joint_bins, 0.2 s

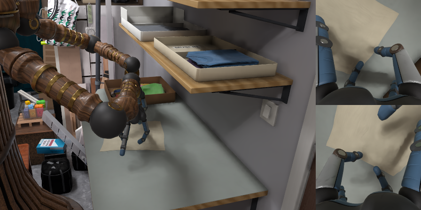R joints 43 69 -104 118 65 -89 102, 537 -97 845, 0 0 -100, 92 -40 0, 54, tips 0 -37 179, 146 0 157, 0 37 179, -146 0 157. L joints 49 69 -102 115 66 -88 45, 575 154 847, 0 0 -100, -92 40 0, 53, tips 0 37 179, 141 0 162, 0 -36 179, -145 0 159. Torso joints 351. Camera 379 -1275 1552, 21 89 -41, 98 -22 3

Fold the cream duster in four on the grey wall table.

128 128 128 128 128 128 128 71 128 128 128 128 128 128 128 128 128 128 128 128 128 128 128 128 128 128 128 70 128 128 128 129 128 128 128 128 128 128 128 128 128
